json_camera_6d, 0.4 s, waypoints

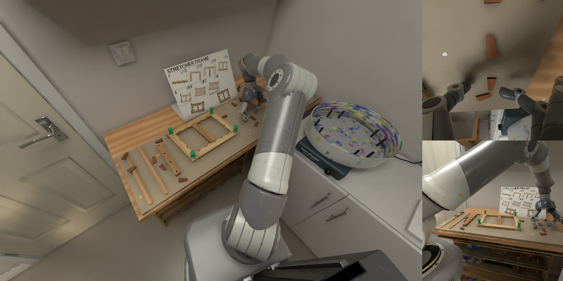R 243 -156 954, 23 73 64, 80 -52 30, 58, tips 0 -59 176, 30 124 157, 0 22 160, -30 125 157. Camera 691, 0 -63 -78
{"arm": {"position": [0.243, -0.156, 0.954], "rotation": [-0.550, -0.448, 0.705, 0.802, -0.519, 0.296], "gripper": 0.058, "thumb": [0.000, -0.059, 0.176], "index": [0.030, 0.124, 0.157], "middle": [0.000, 0.022, 0.160], "ring": [-0.030, 0.125, 0.157]}}

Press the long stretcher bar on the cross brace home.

{"arm": {"position": [0.244, -0.155, 0.955], "rotation": [-0.549, -0.448, 0.705, 0.802, -0.521, 0.293], "gripper": 0.064, "thumb": [0.000, -0.067, 0.176], "index": [0.030, 0.122, 0.160], "middle": [0.000, 0.019, 0.159], "ring": [-0.030, 0.120, 0.161]}}
